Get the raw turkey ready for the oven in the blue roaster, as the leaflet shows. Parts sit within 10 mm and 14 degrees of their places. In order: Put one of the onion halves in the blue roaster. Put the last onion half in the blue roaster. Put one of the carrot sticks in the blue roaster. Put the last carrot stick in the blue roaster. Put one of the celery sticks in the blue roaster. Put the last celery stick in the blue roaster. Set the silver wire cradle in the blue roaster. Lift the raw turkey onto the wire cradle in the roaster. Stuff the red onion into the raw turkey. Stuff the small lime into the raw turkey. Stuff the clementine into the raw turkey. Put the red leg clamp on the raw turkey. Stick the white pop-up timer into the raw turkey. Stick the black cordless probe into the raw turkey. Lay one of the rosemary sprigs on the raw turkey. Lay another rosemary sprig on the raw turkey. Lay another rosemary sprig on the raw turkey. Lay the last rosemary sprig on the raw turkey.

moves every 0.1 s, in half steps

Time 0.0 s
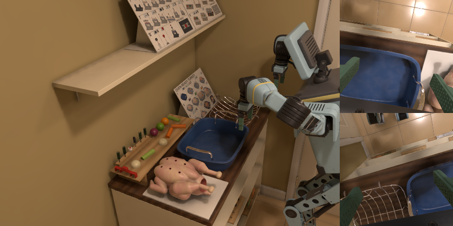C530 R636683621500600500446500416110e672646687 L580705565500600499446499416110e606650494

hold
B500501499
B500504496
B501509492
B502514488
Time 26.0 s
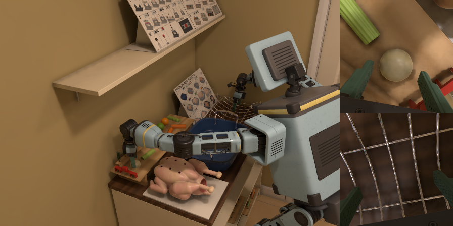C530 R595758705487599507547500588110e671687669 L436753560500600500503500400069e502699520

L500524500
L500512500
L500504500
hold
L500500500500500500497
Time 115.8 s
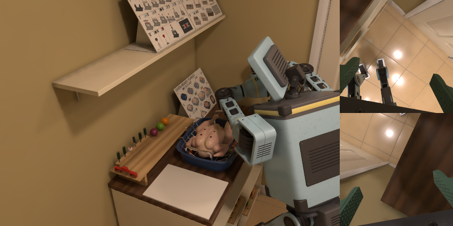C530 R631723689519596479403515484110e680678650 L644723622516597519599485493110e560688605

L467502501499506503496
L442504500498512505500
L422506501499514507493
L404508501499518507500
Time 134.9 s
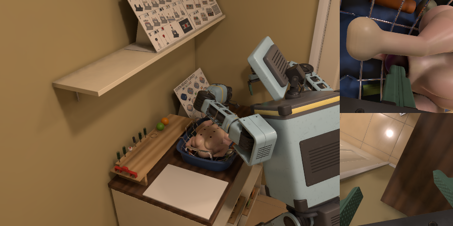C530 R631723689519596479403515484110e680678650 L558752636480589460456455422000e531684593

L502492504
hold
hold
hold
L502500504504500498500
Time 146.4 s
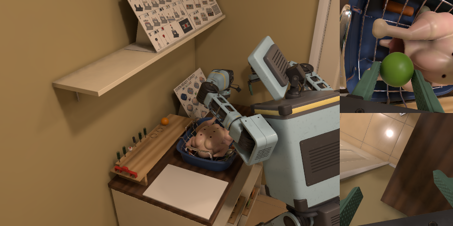C530 R631723689519596479403515484110e679678650 L562729644484593468454464419049e536673593

hold
hold
hold
L500512500502500499500
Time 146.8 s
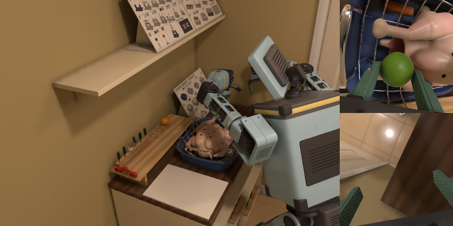C530 R631723689519596479403515484110e679678650 L562729644484593468454464419049e536673593

L499526498504500498500
L499546498505500497500
L499560498507500496500
L499572494507500496500
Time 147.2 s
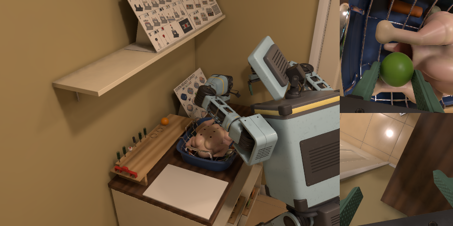C530 R631723689519596479403515484110e679678650 L562740643486595472453469417049e532677592

L498572492507500496500
L496568491
L495560489502500499500e487524496
L495548489e488516495
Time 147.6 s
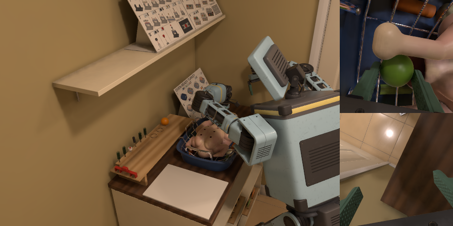C530 R631723689519596479403515484110e680678650 L561754641487596475453472417049e529683591

L495536489e492512497
L496524493
L497518495
hold
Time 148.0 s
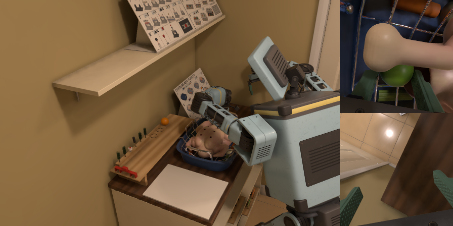C530 R631723689519596479403515484110e680678650 L560759640487596475453472416049e527685591

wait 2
L500500500
L500496500
hold
L500496500500500500504
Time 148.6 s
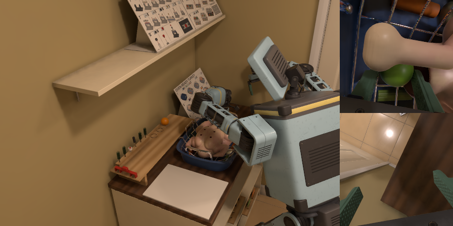C530 R631723689519596479403515484110e680679650 L560758640487596475453472417049e527685591

L501496502
L500494500498500501500
L499490498496500502500
L499488498495500503500
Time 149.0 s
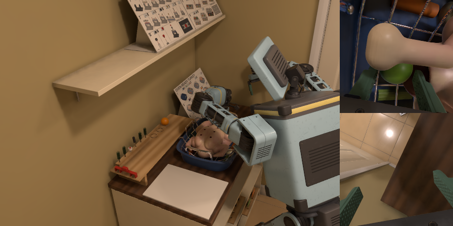C530 R631723689519596479403515484110e680679650 L560758640487596474453471417053e528685591

L499486498
L499486498496500504495
L498488496494500505500
L497490495491502504495
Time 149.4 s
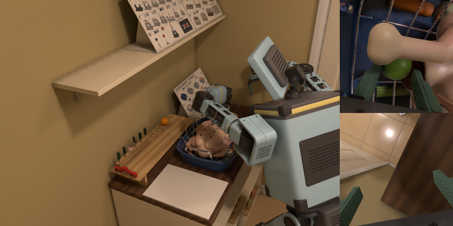C530 R631723689519596479403515484110e680679650 L560755640485595471453467418047e530684592

L497490495491500504500
L497492495491500504495
L497492495491500504500
L497494495491500504495
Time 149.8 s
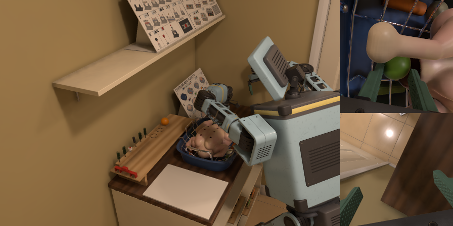C530 R631723689519596479403515484110e680679650 L560753639482592465454460420038e532684594

L497494495493500504500
L497496495493500504495
L496496493496500504500
L496498493496500502495
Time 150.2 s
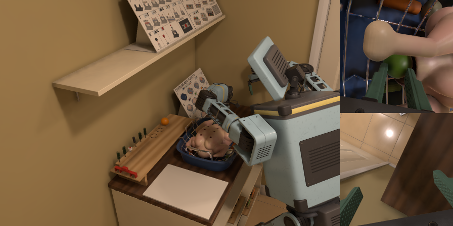C530 R631723689519596479403515484110e680679650 L559752638479590461456456422027e534684595

L496498491496500502500
L496498493498500501495
L496500491
L496500491500500500495
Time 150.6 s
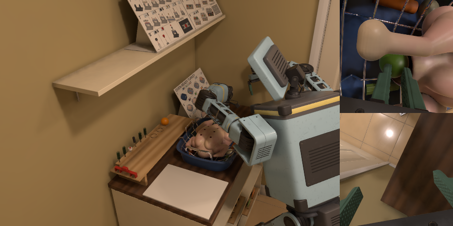C530 R631723689519596479403515484110e680679650 L559752637479589460456455423016e533684594

L495502489
L496500493500500500497
L496500493
L500496500500500500494
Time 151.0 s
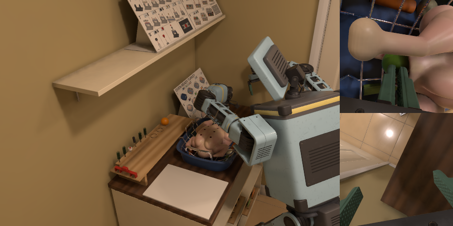C530 R631723689519596479403515484110e680679650 L558752636479589460456455423006e532683593

L501492502
L502490504
hold
hold
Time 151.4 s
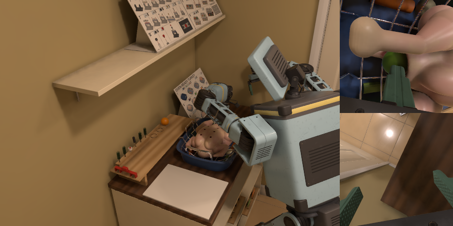C530 R631723689519596479403515484110e680679650 L558750636479589460456455423000e532683593

hold
L502500504504500498500
L504498509509500496500
L507496514516500492500
L508496516519500488500
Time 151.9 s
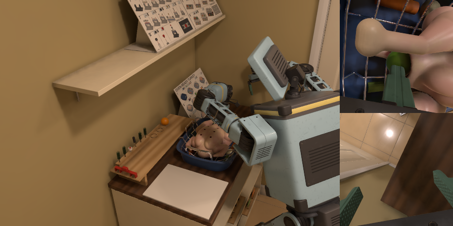C530 R631723689519596479403515484110e680679650 L559750638482592466454461420000e530682592

L508502516521500489500
L511506517522500491500
L511510517524500490500
L508512516524500490500
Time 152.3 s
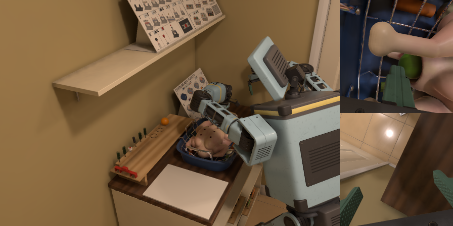C530 R631723689519596479403515484110e680679650 L561751641488597479452476416000e525682589

L508516516522500491500
L509520513521500494500
L505532506515500499500e489506492
L499542498507500505500e502508504
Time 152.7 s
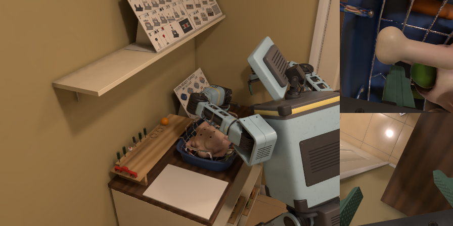C530 R631723689519596479403515484110e680679650 L563756644493600496451493413000e522683586

L496530491496500509500
L493512486489498510500
L490500485487498509500
L491500482485500510500
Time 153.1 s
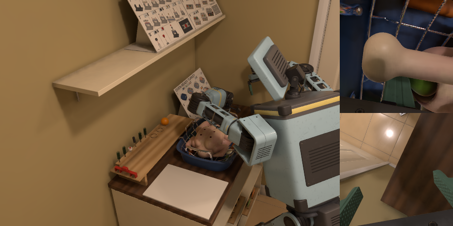C530 R631723689519596479403515484110e680679650 L561760642486599491452485413000e524684588

L491500482485500510500
L492500484487498509500
L490498485487498506500
L492498484487498506500
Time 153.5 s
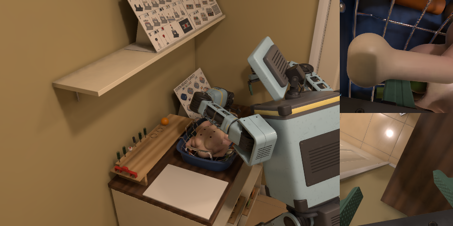C530 R631723689519596479403515484110e680679650 L559760638480596481454473415000e526684589

L493498486487500506500
L493498486487500506500
L492498488487500506500
L493500490490498507500
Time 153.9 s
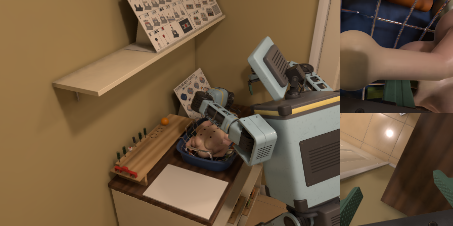C530 R631723689519596479403515484110e680679650 L558759635476593472456464418000e528684591

L496500493
L498500496498500501500
hold
hold
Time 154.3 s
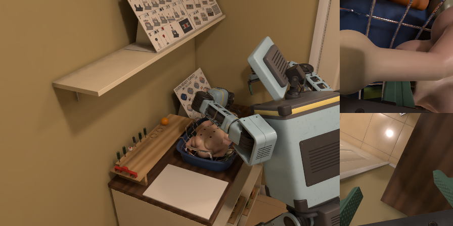C530 R631723689519596479403515484110e680679650 L557759634474592469457461419000e529684591

L504488509501500497500
L508472516500500496500
L513450525498500492500
L515432530498500487500
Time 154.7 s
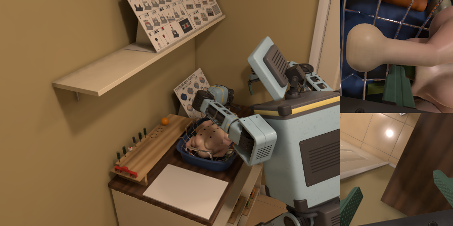C530 R631723689519596479403515484110e680679650 L558755636477592469456462419000e530682592

L517418543499500489500
L507420550501502493510
L462444541507506496500e506476499
L415472527512510501513e470482475
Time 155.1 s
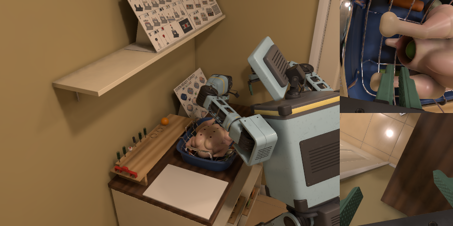C530 R631723689519596479403515484110e680678650 L558738647483594471452466419010e534677593

L388490518514510502500e454488467
L386496514517510503508
L386496514517512503500
L390500513514512502507
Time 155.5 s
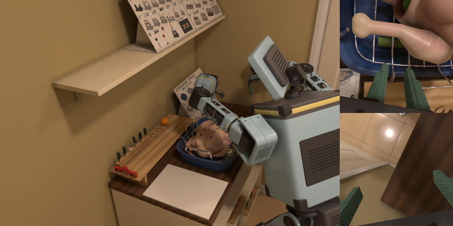C530 R631723689519596479403515484110e679678650 L534736650480596483446474420024e524676585

L388496514514510502500
L387496512517510503508
L387496512517510503500
L388496514515510504507
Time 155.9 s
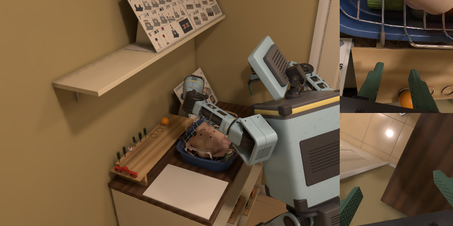C530 R631723689519596479403515484110e680678650 L513736652478597494441482422039e515678578

L389496515515512504500
L391496514515512504509
L398494511514510502500
L413496510513508503500
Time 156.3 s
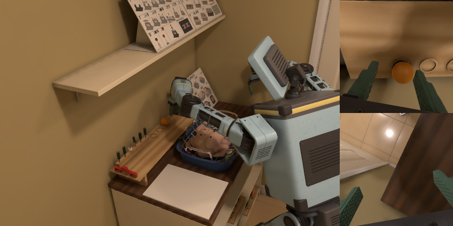C530 R631723689519596479403515484110e680678650 L487735655477597507434490426055e512681575

L437496507510506502500
L458498505507504501500
L479500504
L494500501
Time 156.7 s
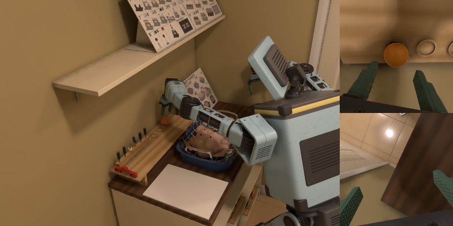C530 R631723689519596479403515484110e680678650 L477734656477596513431493427055e512683575

hold
hold
L499510503
L497524504
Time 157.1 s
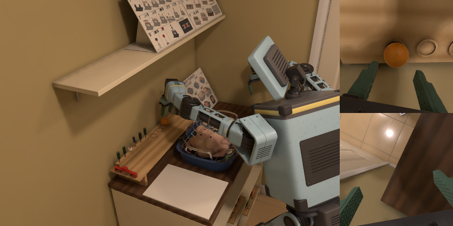C530 R631723689519596479403515484110e680678650 L477736657477596513431493427055e512683575

L494540505
L490548507501498502500
L490546507
L492538506
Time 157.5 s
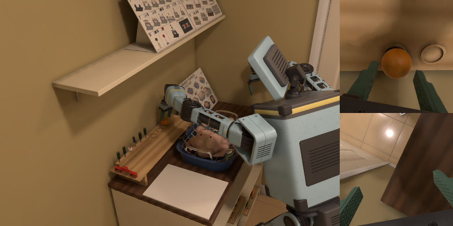C530 R631723689519596479403515484110e679678650 L475745658476596513432493427055e513688577

L493530504
L495522503
L496510502
L500504500
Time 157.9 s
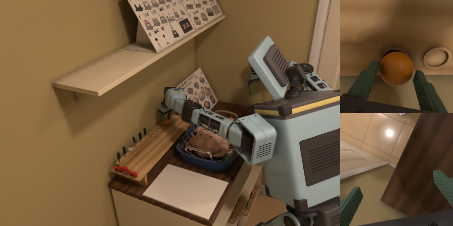C530 R631723689519596479403515484110e680678650 L474749659476596513432493427055e514691579

hold
hold
hold
L500500500500500500497
hold
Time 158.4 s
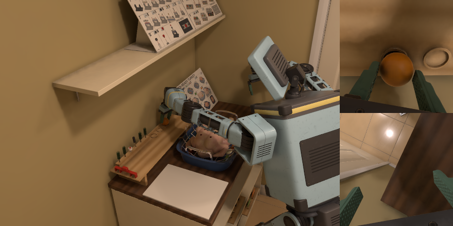C530 R631723689519596479403515484110e679678650 L474749659476596513432493427052e514691579

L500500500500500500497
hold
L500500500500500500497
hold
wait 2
